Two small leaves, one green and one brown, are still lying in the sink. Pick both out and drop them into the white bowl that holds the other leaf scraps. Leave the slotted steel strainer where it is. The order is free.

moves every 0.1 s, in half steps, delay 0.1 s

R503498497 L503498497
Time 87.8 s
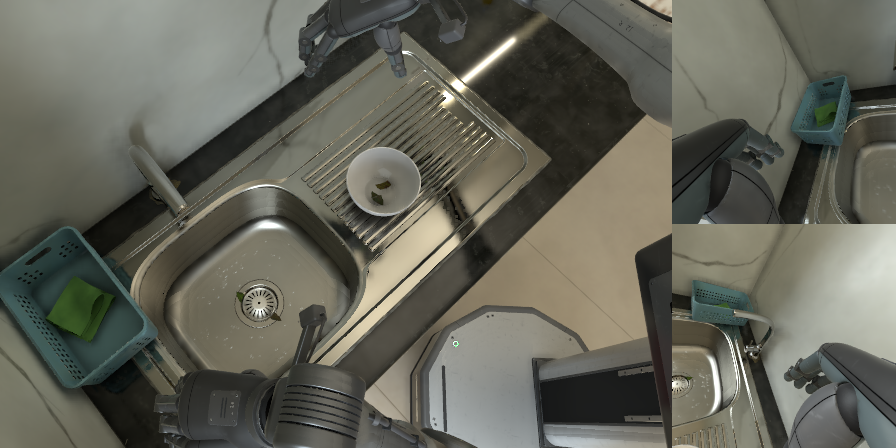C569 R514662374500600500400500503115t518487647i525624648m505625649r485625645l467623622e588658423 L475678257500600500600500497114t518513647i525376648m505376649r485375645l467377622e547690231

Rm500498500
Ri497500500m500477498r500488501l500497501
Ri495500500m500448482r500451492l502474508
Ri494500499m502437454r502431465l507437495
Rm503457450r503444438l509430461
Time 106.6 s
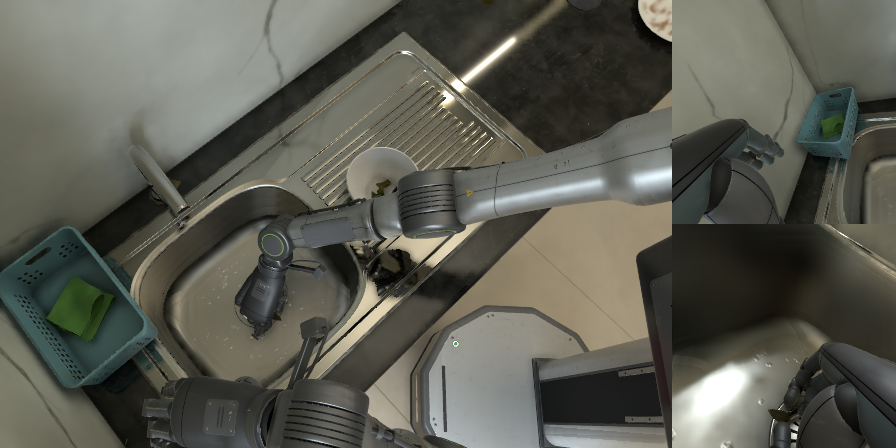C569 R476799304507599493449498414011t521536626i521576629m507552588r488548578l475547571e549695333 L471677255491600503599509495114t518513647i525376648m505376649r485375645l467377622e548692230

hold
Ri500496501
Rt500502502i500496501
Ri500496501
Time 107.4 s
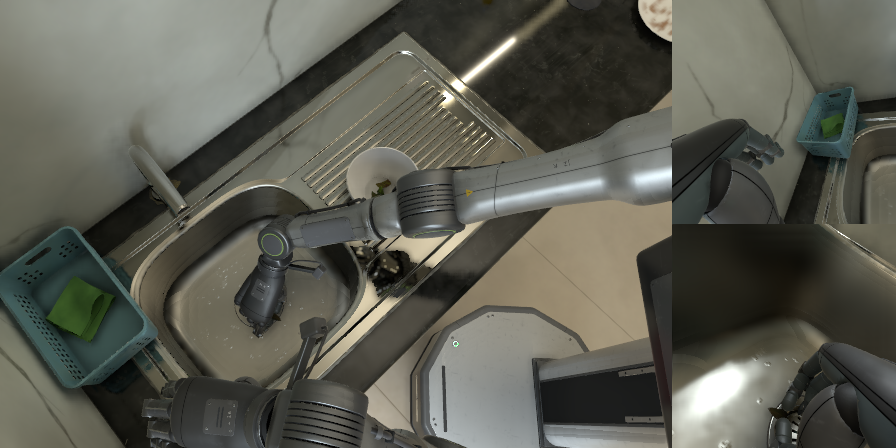C569 R476799304507600493449497414002t521540627i522569629m507552588r488548578l475547571e548694332 L471677255491600503600509495114t518513647i525376648m505376649r485375645l467377622e548692229

Rt500501499i500498499m500500498r500501498l500500498
Rt500502499m501500496r500500496l500500497
Rt500503500i500497500
R516500499500500497500m500500496r500500497l501500497
R514494501500500494500m500500496r500500497l501501497e504508502
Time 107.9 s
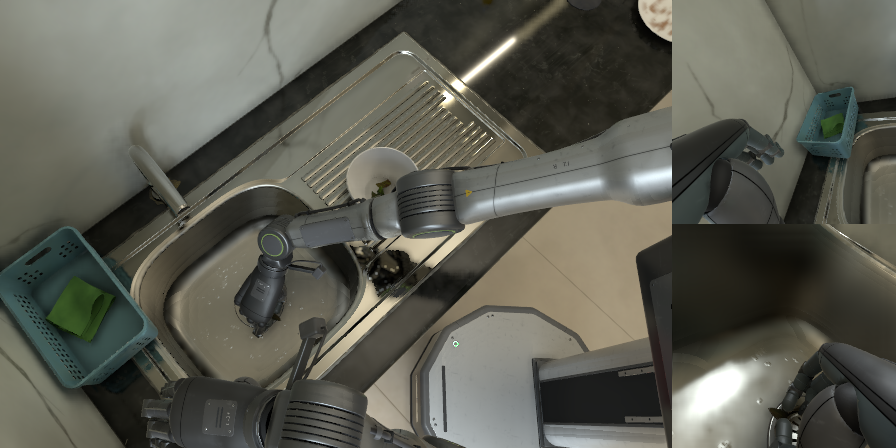C569 R476799304507600493449497414003t521540626i522568628m508552585r488548575l475547568e548695332 L471677255491600503600509495114t518513647i525376648m505376649r485375645l467377622e548692229

R513488499500500492500e511514503
R513484499m500500496r500501497l500500497e518524508
R511478498500500494500t501504499i501496499r500501497l500500497e520524506
R511474498502500496500i501496498m500501497l500501498
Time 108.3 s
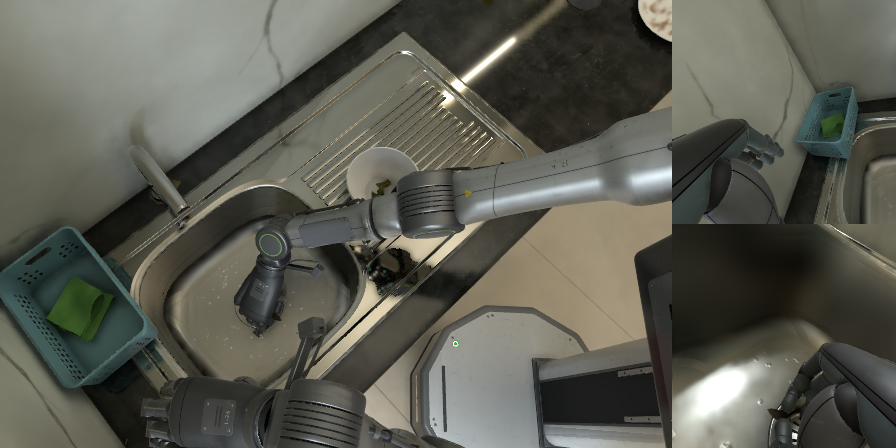C569 R476798304510599493449499414002t521540627i522568630m508552580r489548572l475547565e549697333 L470678255492600503600509495114t518513647i525376648m505376649r485375645l467377622e548692230

R510474496502500496500t501505499r499501498l500501499
R510476496502500496500t500504499r499502499l500501499
R512478495500500494500i500498500l500501499
R513478493500500494500t499500501i499500502m500499511r500499510l500498508
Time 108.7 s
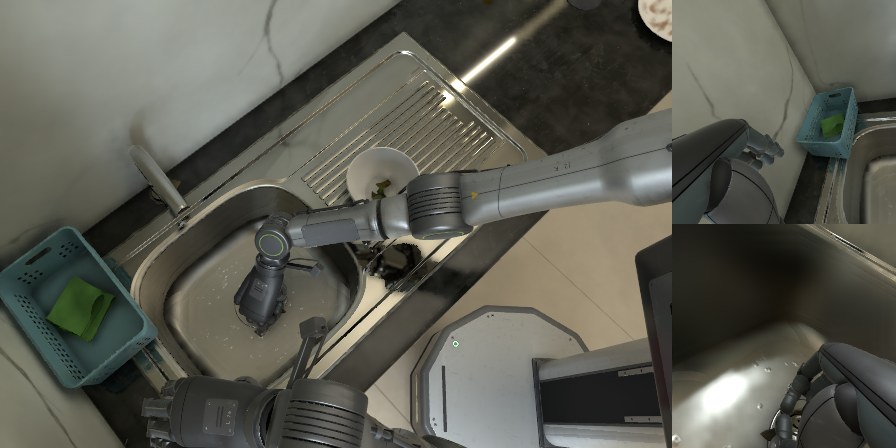C569 R477795304513599494449501414000t521544627i523565628m508553577r488549569l474548562e554702334 L471677255491600503600509495114t518513647i525376648m505376649r485375645l467377622e548692230

R516478491500500494500t500503502i500498502r500498510
R517476489500500494500i500497501
R516472488500500494500t500504500
R512476492t499501499
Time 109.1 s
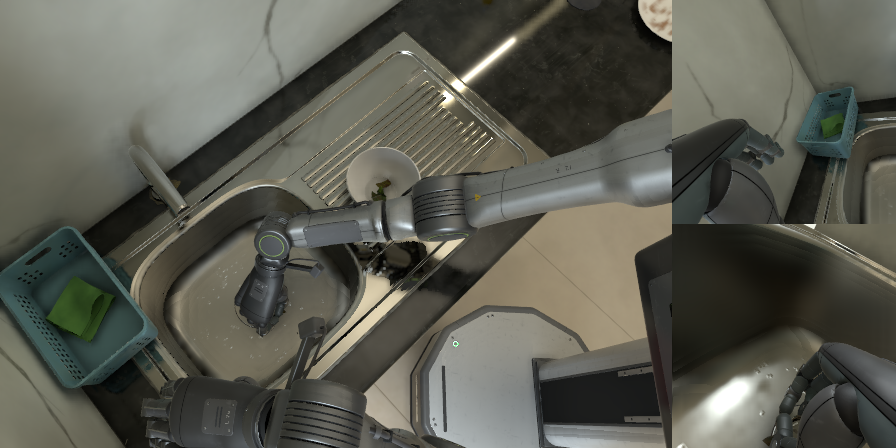C569 R479792303516599494449503414000t521547628i522563630m508551588r488548578l474546570e557705335 L471677255492600503600509495114t518513647i525376648m505376649r485375645l467377622e548692229

Rt500504498i501496498m500500498r500500498l501500499
Rt500502498i500497498m500500497r500500496l501501497
R504496499m500500496
Rt500502499i500498499m500500497r500500497l500501497
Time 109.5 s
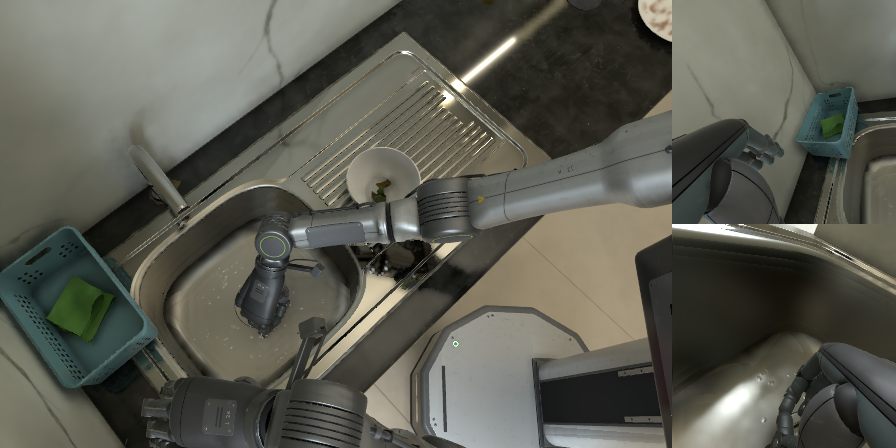C569 R480789302518598494449504414000t521548628i522562630m508552586r488548577l475547569e559707335 L471677255491600503600509495114t518513647i525376648m505376649r485375645l467377622e548692229

Rm500500497r500501497
R504494499
R504488499e490482498 L503490497e497492497
R504482499l501500499e490474498 L503482497e497484497
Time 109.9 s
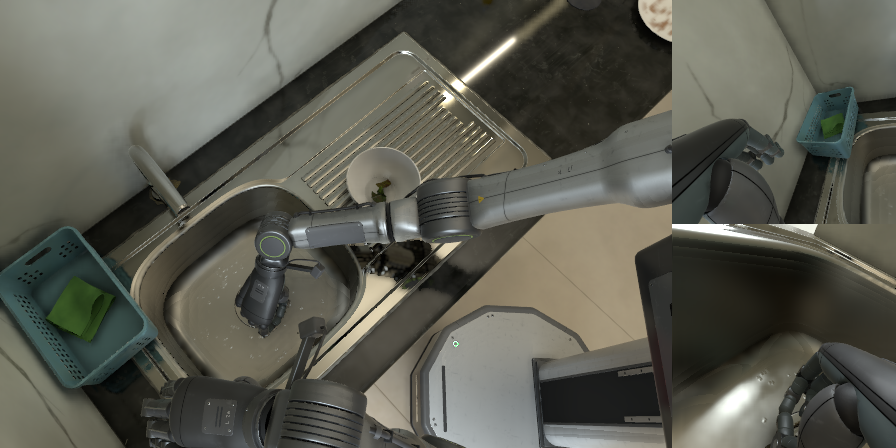C569 R480789302518598494449504414000t521547628i522562630m508552582r488549573l474548566e559707335 L471677255491600503600509495114t518513647i525376648m505376649r485375645l467377622e548692230

R503480500e489470497 L503480497e497480497
Rm499501499
hold
hold
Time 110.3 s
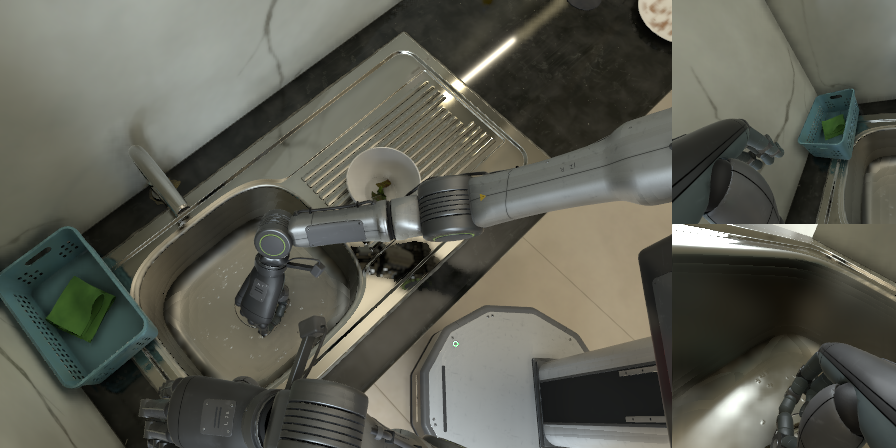C569 R480787302518598494449504414000t521547628i522562630m508552582r488549572l475548565e559704335 L471675255491600503600509495114t518513647i525376648m505376649r485375645l467377622e548690229

Rt500502499
hold
L503496500
hold
R501496504500494506500t500499499i500501499m500499501r500500501l500500501
R497494514501484513500t500494500i499507500m500499504r500500502l500500502
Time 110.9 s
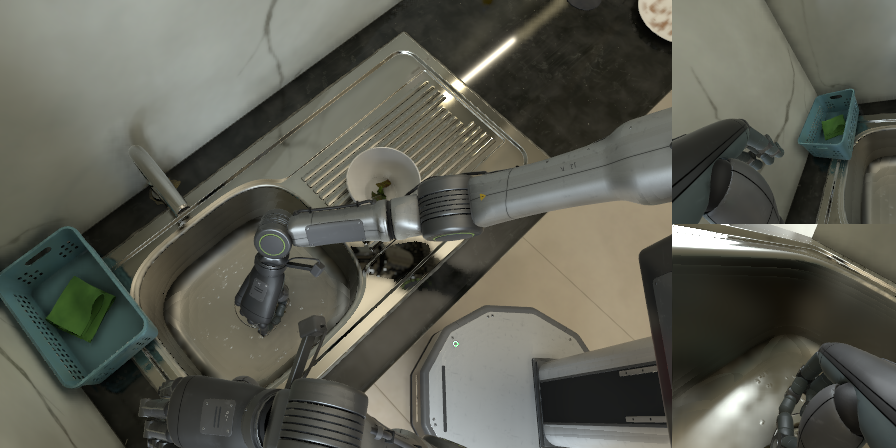C569 R480787302518598494449504414000t520547628i522562630m507553581r488549572l475548565e559704335 L471675255491600503600509495114t518513647i525376648m505376649r485375645l467377622e548690230

R493494522501478518500t500490501i499512500m500498505r500501504l500500503
R493494525502474520500t500492501i499511501m500499504l500500503
R492496527501472521500i499506500m500500503r500500502
R493496525502472520500t500500499i499501500m500501502r500499502l500500502 L503498497
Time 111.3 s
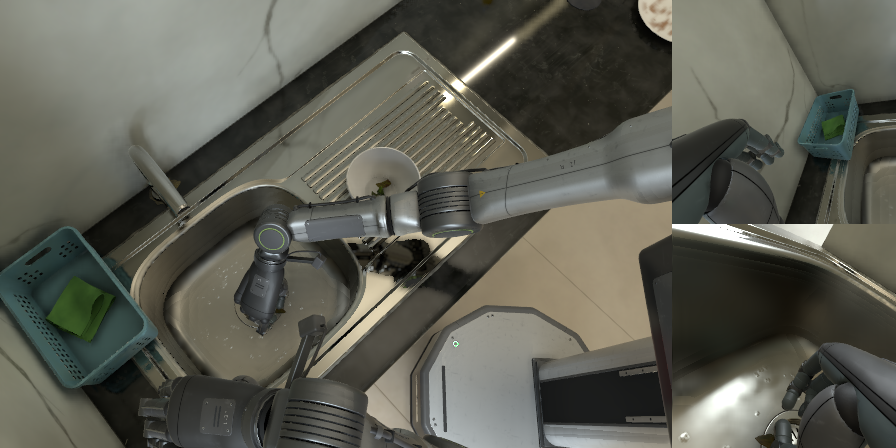C569 R478787305510599496457500410006t520539628i522573630m507551586r488549576l474548568e559704337 L471675255491600503600509495114t518513647i525376648m505376649r485375645l467377622e548690230

R494496520501480516500t500497500i499503500l500499501
Rm500501501
Rr500499501l501499501
hold
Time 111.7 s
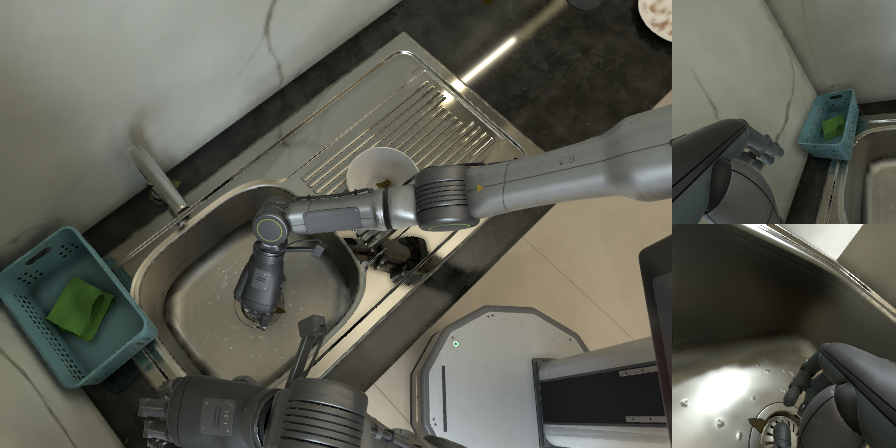C569 R476787309501600497469497405011t520536628i521577630m507552588r488548578l474547570e557702338 L471675255491600503600509495114t518513647i525376648m505376649r485375645l467377622e548690229

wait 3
R507494499
R508494500
hold
hold
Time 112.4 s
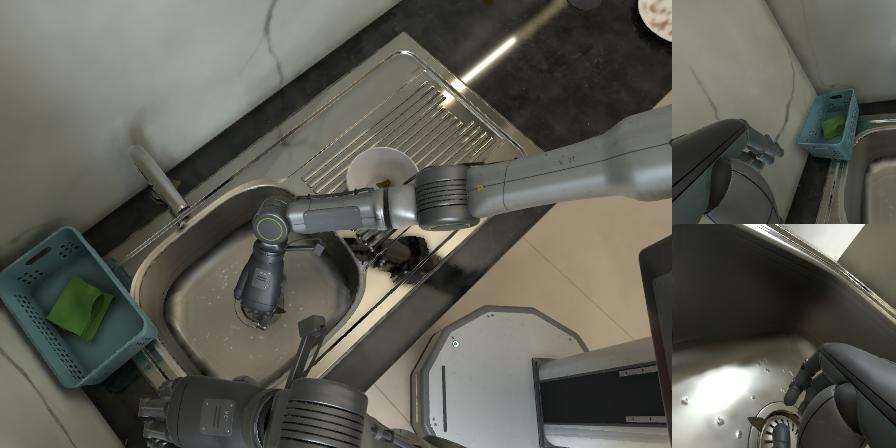C569 R477787309501600497469497405012t520535628i521577630m507552588r488548579l475546571e558703339 L470675255491600503600509495114t518513647i525376648m505376649r485375645l467377622e548690229

hold
R507518493
R512540489
R516550488
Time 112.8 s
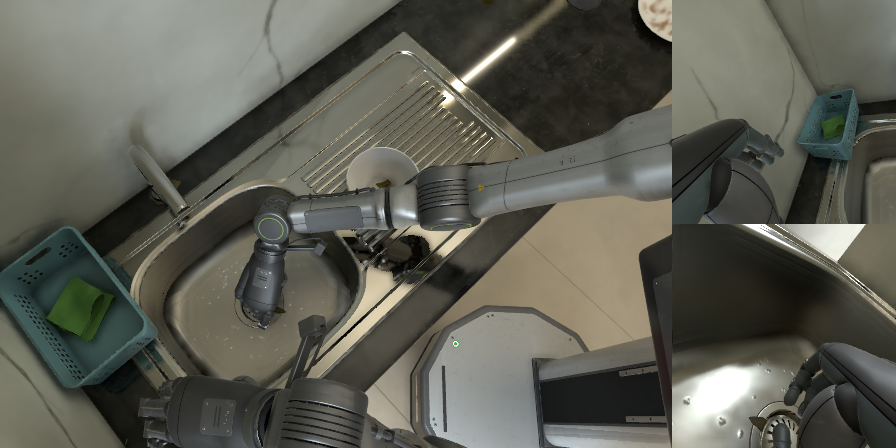C569 R477787309501600497469497405012t520535628i521577630m507552588r488548579l475546571e558703339 L471675255491600503600509495114t518513647i525376648m505376649r485375645l467377622e548690229

R515546489500500503500
R512534495500500506500
R511524498500500508500e464462484
R508516500501500510500e482480492
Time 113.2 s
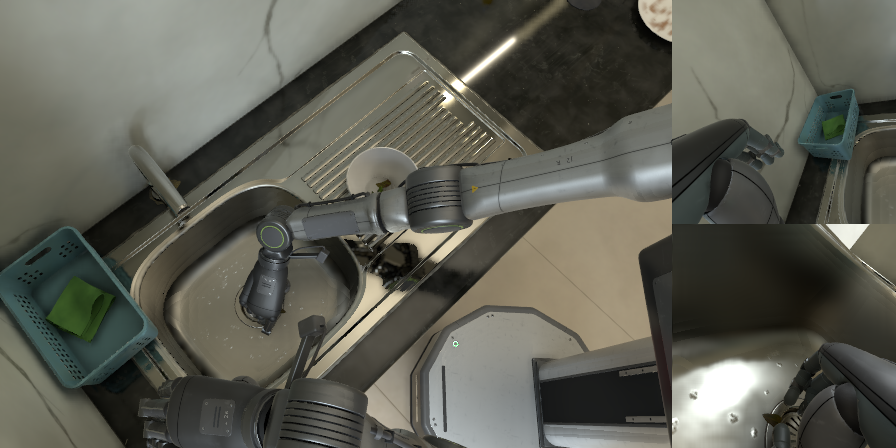C569 R478796308500600496470497405012t520535628i521577630m507552588r488548579l475546571e552697336 L470675255491600503600509495114t518513647i525376648m505376649r485375645l467377622e548690230

R507510499501500510500e500500497
Re506508500
R509502498500502503500
R506500492497510497500e510512499
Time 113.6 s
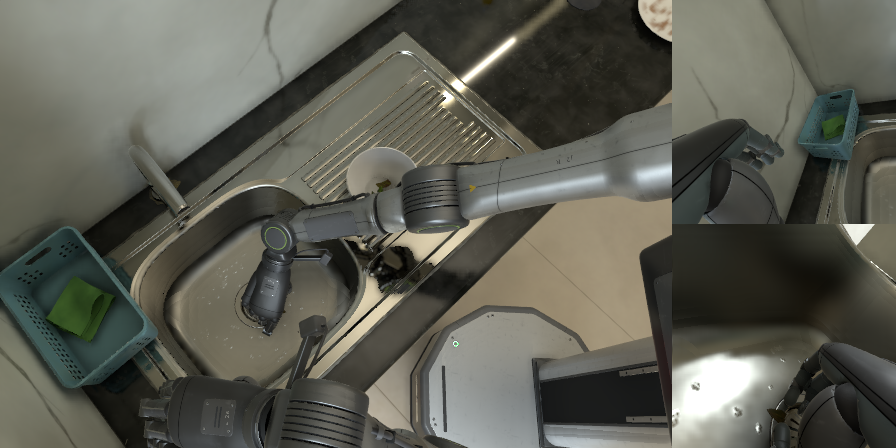C569 R478798308495600496470495405012t521535627i521577629m507552588r488548579l475546571e551695335 L471675255491600503599509495114t518513647i525376648m505376649r485375645l467377622e548690230

R503500486496522493500e519522497
R499500482495530491500e526528495
R498500477495536491500e523526492
R497500479493536490500e515516489
